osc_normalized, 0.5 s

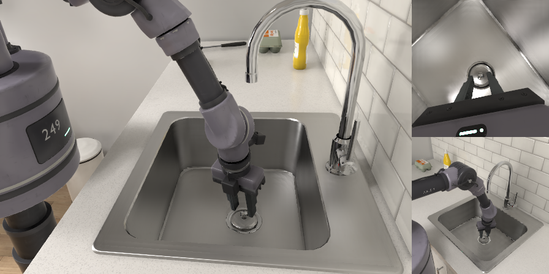R 572 37 786, 9 19 -98, 90 -43 0, 36. Camera 599 -588 1366, -15 85 -51, 99 14 -6

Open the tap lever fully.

[-0.150, -0.213, 0.587, -0.020, -0.059, 0.147, 0.34]
